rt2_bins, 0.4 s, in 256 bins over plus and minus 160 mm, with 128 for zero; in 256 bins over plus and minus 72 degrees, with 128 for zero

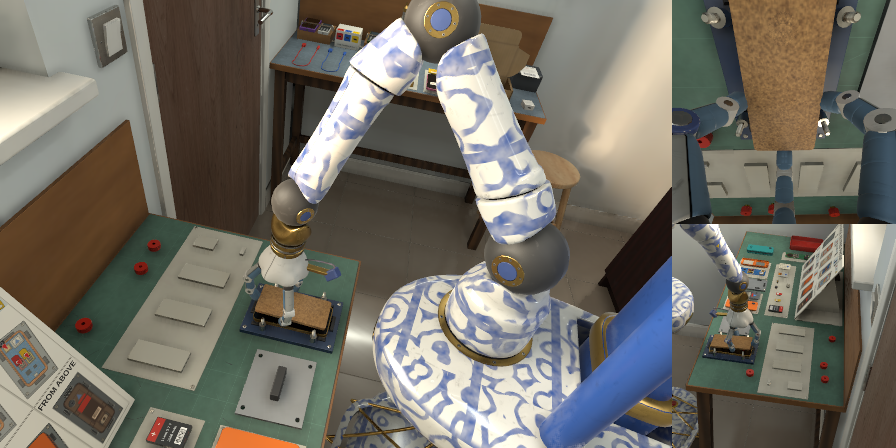R 426 35 45, 7 3 -100, 35 94 5, 72, tips 0 -45 146, 39 22 147, -36 22 146. Base. Camera 213 526 737, 18 -72 -66, -93 -35 13

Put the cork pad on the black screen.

0 127 127 125 128 129 128 151 128 128 128 128 128 128 128 128 128 128 128 128
